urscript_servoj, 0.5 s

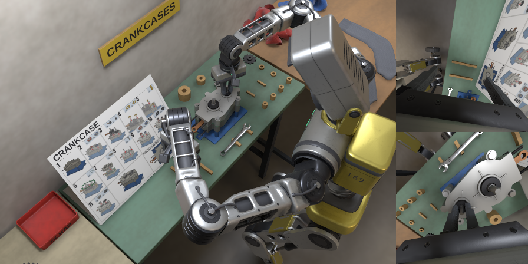R joints 97 33 -92 102 96 -90 -76, 431 -109 138, 1 0 -100, 59 81 1, 17. L joints 122 56 -112 110 108 -88 130, 405 247 192, 0 0 -100, 98 -19 0, 110. Torso joints 378. Base. Camera 40 769 1282, 28 -48 -83, -87 -50 0
servoj([1.6882, 0.5842, -1.6085, 1.7828, 1.6668, -1.5737, -1.3192]) # right
rq_move(216) # right
servoj([2.1243, 0.9733, -1.9585, 1.9226, 1.8808, -1.5428, 2.2622]) # left
rq_move(0) # left
set_torso([0.378])
set_base([0.000, 0.000, 0.0000])

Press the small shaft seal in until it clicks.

servoj([1.6933, 0.5839, -1.6029, 1.7845, 1.6762, -1.5846, -1.3165]) # right
rq_move(168) # right
servoj([2.1273, 0.9731, -1.9566, 1.9216, 1.8836, -1.5463, 2.2619]) # left
set_torso([0.377])
set_base([0.000, 0.000, 0.0004])
